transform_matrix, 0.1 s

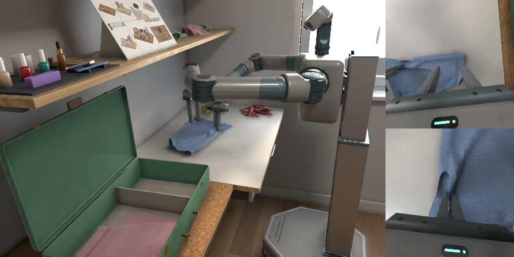R 634 -122 17, 3 14 -99, 99 -10 2, 9. L 643 162 187, 0 0 -100, 10 100 0, 61. Base. Camera -26 1497 738, 42 -82 -38, -90 -43 -7
right matrix: 0.100 0.994 0.031 0.634 0.985 -0.104 0.138 -0.122 0.140 0.017 -0.990 0.017; gripper: 0.009
left matrix: -0.995 0.099 -0.002 0.643 0.099 0.995 -0.003 0.162 0.001 -0.003 -1.000 0.187; gripper: 0.061
base: 0.000 0.000 0.000

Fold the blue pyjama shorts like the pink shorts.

right matrix: 0.099 0.995 0.011 0.626 0.986 -0.100 0.133 -0.125 0.133 -0.002 -0.991 0.006; gripper: 0.008
left matrix: -0.995 0.099 -0.002 0.644 0.099 0.995 -0.002 0.162 0.002 -0.002 -1.000 0.186
